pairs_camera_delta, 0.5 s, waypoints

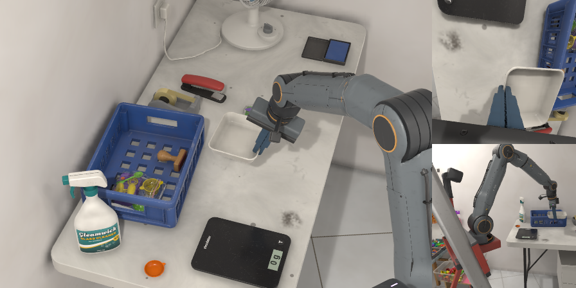R 110 10 1841, -23 48 85, -89 -46 1, 1. Camera 2219, 1 -70 -71

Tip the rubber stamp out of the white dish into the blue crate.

position x=+69 y=+58 z=+70 rotation rx=-0.2 ry=-1.7 rz=-2.7 grip=-1
